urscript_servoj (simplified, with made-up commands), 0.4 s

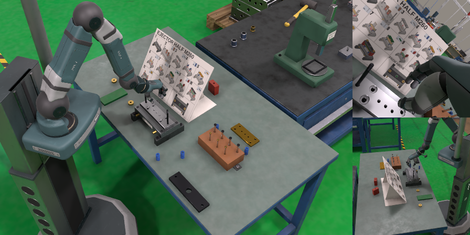R joints -56 29 138 -31 1, 299 384 177, 7 11 -99, 56 82 13, 33, tips 15 24 125, 23 71 126, 6 71 125. Torso joints 762. Base. Camera 809 -815 1411, -23 65 -72, 95 32 -1
servoj([-0.9785, 0.4992, 2.4107, -0.5413, 0.0102])
rq_move(169)
set_thumb([0.015, 0.024, 0.125])
set_index([0.023, 0.071, 0.126])
set_middle([0.006, 0.071, 0.125])
set_torso([0.762])
set_base([0.000, 0.000, 0.0000])

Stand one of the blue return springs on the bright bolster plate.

servoj([-0.9785, 0.4979, 2.4110, -0.5404, 0.0100])
rq_move(165)
set_thumb([0.015, 0.023, 0.125])
set_index([0.024, 0.072, 0.126])
set_torso([0.766])
set_base([0.000, 0.000, -0.0003])
